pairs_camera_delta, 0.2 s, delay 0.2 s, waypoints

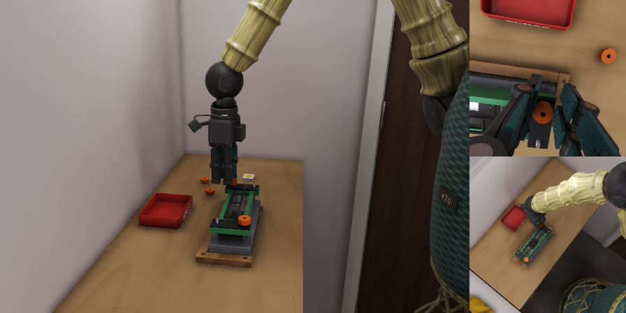R -26 44 1007, -1 94 35, 29 -33 90, 25. Camera 1364, 1 -94 -34

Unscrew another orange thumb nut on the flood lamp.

position x=-2 y=+1 z=-3 rotation rx=-1.1 ry=-9.7 rz=-2.9 grip=+7
